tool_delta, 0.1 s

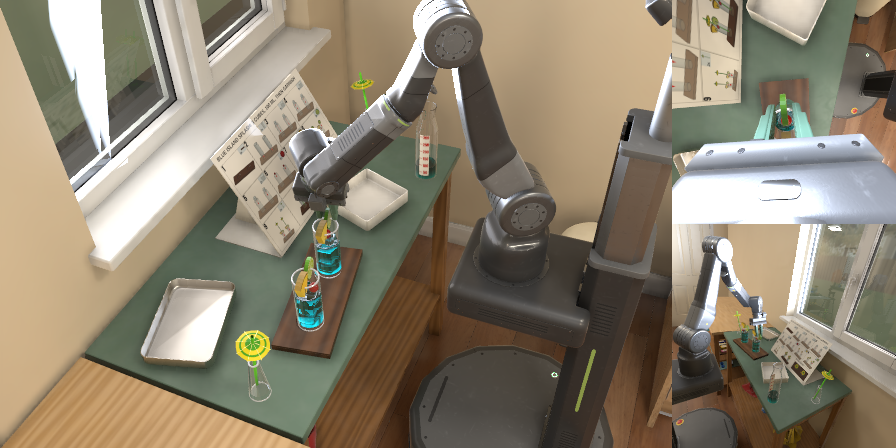R -84 1051 1198, 7 96 27, 97 0 -24, 23. Base. Camera 1220, -4 67 74, 100 6 0

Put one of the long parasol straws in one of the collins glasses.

R503500488 B500500500
